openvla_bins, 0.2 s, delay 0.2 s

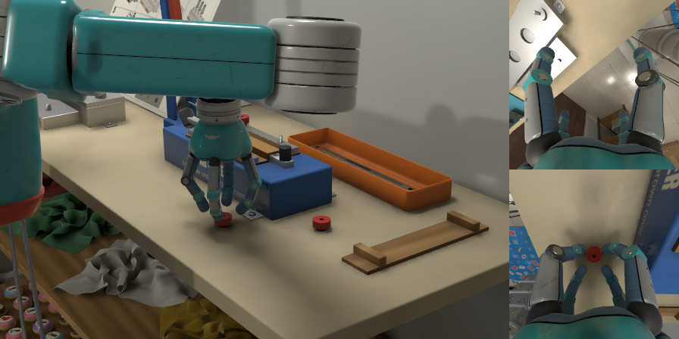R -45 49 1183, 2 94 35, 98 5 -18, 37, tips 0 -25 124, 25 0 123, 0 25 123, -25 0 123. L -416 -234 1509, 2 94 35, 63 26 -73, 126, tips 0 73 123, 73 0 123, 0 -73 123, -73 0 123. Camera 495, -2 -94 -35

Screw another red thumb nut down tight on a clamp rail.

128 130 128 127 128 128 51 128 130 128 126 128 128 128 126 128 130 128 128 128 128 128 128 128 128 255 128 128 128 128 128 128 128 128 128 128 128 128
